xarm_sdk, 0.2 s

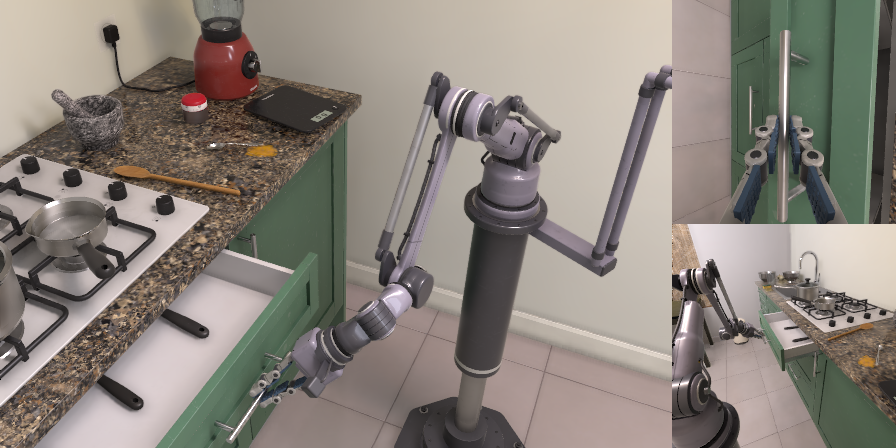R 629 37 42, 63 -43 -65, 31 -62 72, 11. Camera 980 680 929, -49 -63 -60, -79 62 0
arm.set_servo_cartesian([628.6, 37.2, 42.4, 132.2, -14.9, 42.6])
arm.set_gripper_position(91)

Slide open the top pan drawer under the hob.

arm.set_servo_cartesian([607.4, 76.7, 44.4, 132.3, -14.9, 42.9])
arm.set_gripper_position(3)
